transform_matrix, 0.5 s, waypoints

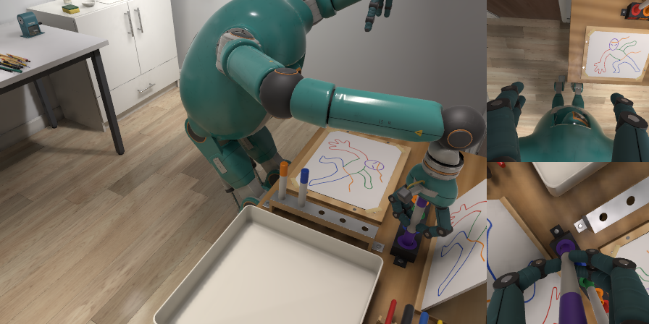R 615 -433 874, -5 1 -100, -88 47 5, 8, tips 0 -15 129, 12 9 131, -12 10 131. L 372 23 1128, 0 0 -100, 0 -100 0, 126, tips 0 75 145, 12 -74 147, -12 -74 147. Base. Camera 594 -1041 1424, -42 68 -60, 86 51 -1
right matrix: -0.467 -0.883 -0.052 0.615 -0.884 0.467 0.012 -0.433 0.013 0.052 -0.999 0.874; gripper: 0.008; thumb: 0.000 -0.015 0.129; index: 0.012 0.009 0.131; middle: -0.012 0.010 0.131
left matrix: 1.000 0.001 0.001 0.372 0.001 -1.000 0.000 0.023 0.001 0.000 -1.000 1.128; gripper: 0.126; thumb: 0.000 0.075 0.145; index: 0.012 -0.074 0.147; middle: -0.012 -0.074 0.147
base: 0.000 0.000 0.000

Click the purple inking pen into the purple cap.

right matrix: -0.467 -0.883 -0.053 0.615 -0.884 0.467 0.012 -0.433 0.014 0.052 -0.999 0.862; gripper: 0.009; thumb: 0.000 -0.017 0.129; index: 0.012 0.011 0.131; middle: -0.012 0.011 0.131
left matrix: 1.000 0.001 0.000 0.372 0.001 -1.000 -0.001 0.023 0.000 0.001 -1.000 1.128
